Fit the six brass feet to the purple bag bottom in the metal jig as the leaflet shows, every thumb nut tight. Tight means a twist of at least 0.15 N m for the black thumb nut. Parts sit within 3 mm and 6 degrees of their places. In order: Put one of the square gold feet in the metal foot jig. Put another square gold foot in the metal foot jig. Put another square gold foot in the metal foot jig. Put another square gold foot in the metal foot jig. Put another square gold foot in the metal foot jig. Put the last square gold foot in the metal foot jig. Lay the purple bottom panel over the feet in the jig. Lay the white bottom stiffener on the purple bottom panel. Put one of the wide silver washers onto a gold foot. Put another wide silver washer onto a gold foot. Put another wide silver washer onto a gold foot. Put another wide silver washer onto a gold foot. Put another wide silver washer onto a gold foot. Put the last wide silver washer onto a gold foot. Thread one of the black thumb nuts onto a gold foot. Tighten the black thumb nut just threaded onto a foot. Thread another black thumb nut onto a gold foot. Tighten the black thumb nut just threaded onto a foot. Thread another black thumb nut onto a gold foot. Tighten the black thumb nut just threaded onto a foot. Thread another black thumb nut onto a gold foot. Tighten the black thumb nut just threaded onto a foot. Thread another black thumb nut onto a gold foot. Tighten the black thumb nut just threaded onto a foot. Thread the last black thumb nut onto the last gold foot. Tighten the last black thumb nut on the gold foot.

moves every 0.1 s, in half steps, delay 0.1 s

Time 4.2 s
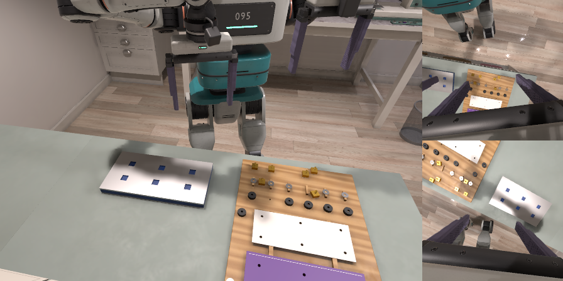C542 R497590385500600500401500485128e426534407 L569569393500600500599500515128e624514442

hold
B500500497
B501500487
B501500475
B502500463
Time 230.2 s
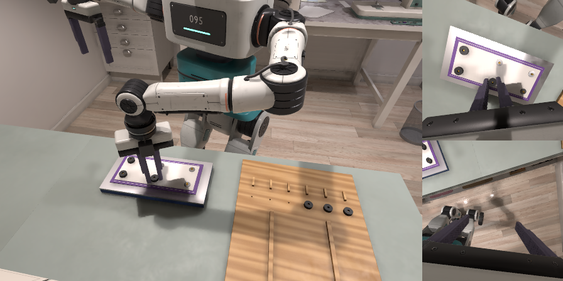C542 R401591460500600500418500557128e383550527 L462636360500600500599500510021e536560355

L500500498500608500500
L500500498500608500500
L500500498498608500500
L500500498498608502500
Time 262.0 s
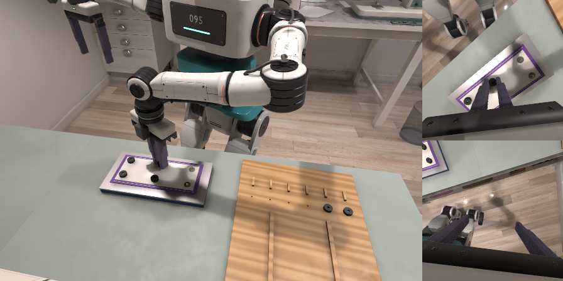C542 R401591460500600500418500557128e383549528 L464636374500600500560500420020e536559355

L500500500500608500500e498496500
L500500500500600500510
L500500500500562500509
L500500500500522500500
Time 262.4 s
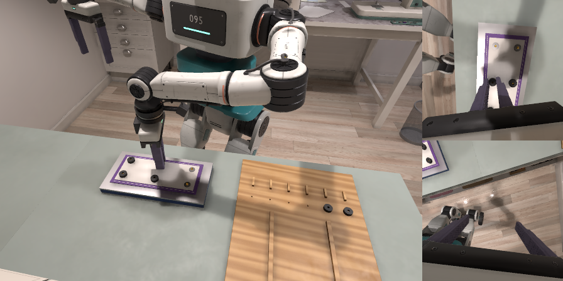C542 R401591460500600500418500557128e383549528 L464636374500600500497500400028e536559355

hold
L500500500500492500500
L500500500500452500500
L500500500500412500500
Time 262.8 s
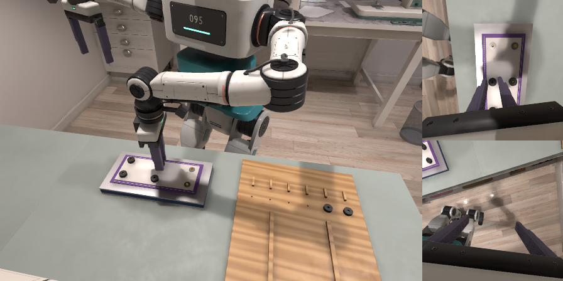C542 R401591460500600500418500557128e383549528 L464636374500600500502500400029e536559355

L500500500500396500500e498498500
L500500500500392500500
L500500500500390500500
L500500500500392500500
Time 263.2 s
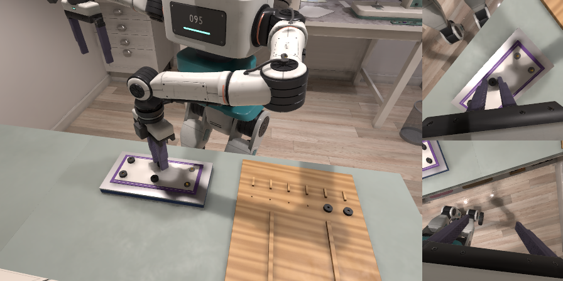C542 R401591460500600500418500557128e383549528 L464636374500600500573500432029e536559355

L500500500500392500500
L500500500500392500500e500496498
L500500500500392500500
L500500500500392500500
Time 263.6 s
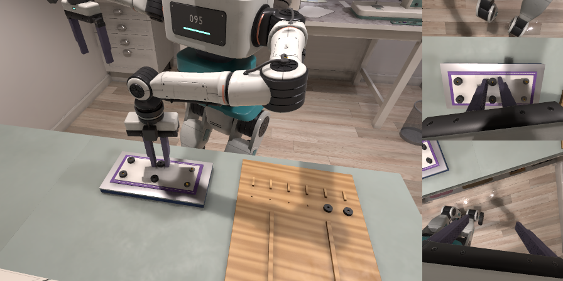C542 R401591460500600500418500557128e383549528 L464636374500600499598500519029e536559355

L500502500502390500500
L500500500500390500500
L500500500500392500500e500494498
L500500500500392500500
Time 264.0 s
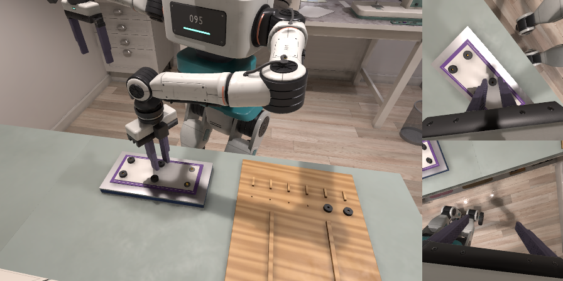C542 R401591460500600500418500557128e383549528 L464636374500600500551500586029e536559355

L500500498500392500500
L500500500500392500500
L500500500500392500500
L500500500500392500500
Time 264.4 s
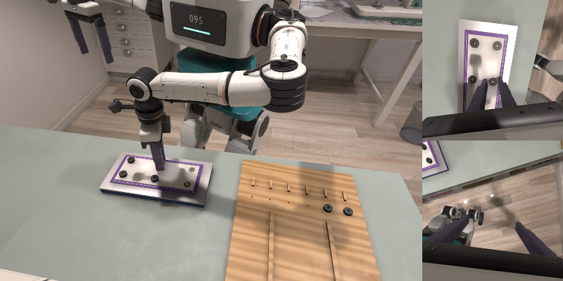C542 R401591460500600500418500557128e383549528 L464636374500600500481500598029e536559355

L500500500500392500500
L500500500500392500500
L500500500500390500500
L500500500500390500500e498492500
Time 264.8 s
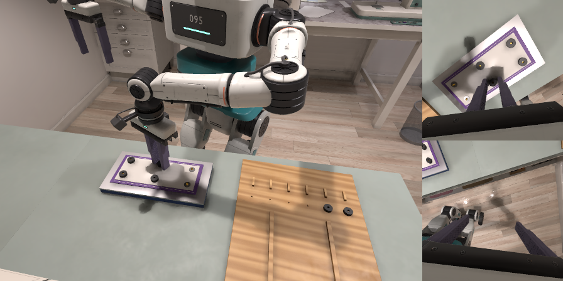C542 R401591460500600500418500557128e383549528 L464636374500600500409500542029e537560355

L500500500500392500500
L500498502500392498500
L500500500500392498500
L500500500500400500471
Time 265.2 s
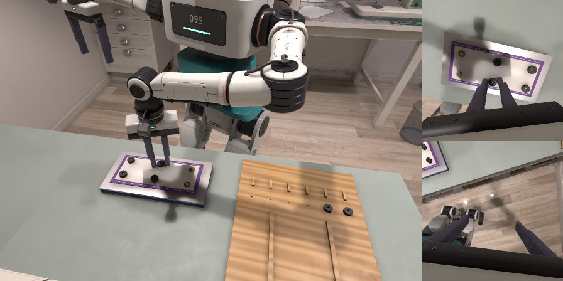C542 R401591460500600500418500557128e383549528 L464636374500600500408500461029e536559355

L500500500500438500500
L500500500500478500500
hold
hold
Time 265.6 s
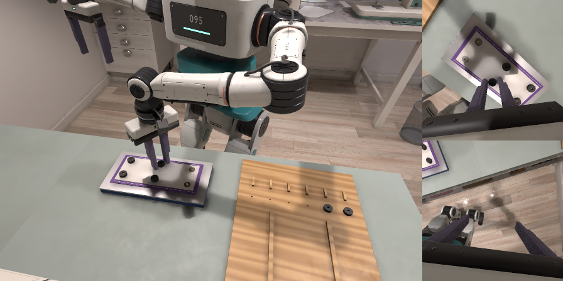C542 R401591460500600500418500557128e383549528 L464636374500600500423500437029e536560355

hold
hold
hold
hold
L500500500500546500500
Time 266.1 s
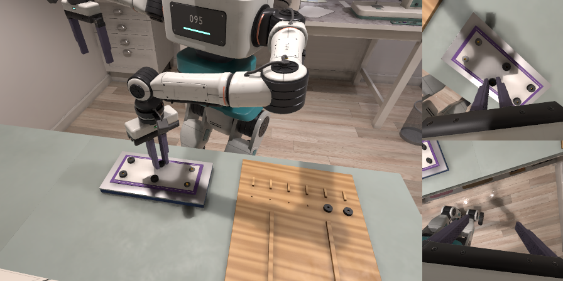C542 R401591460500600500418500557128e383549528 L464636374500600500422500437020e536560355

L500500500500594500500
L500500500500608500500
L500500500500608500500
L500500500500608500500
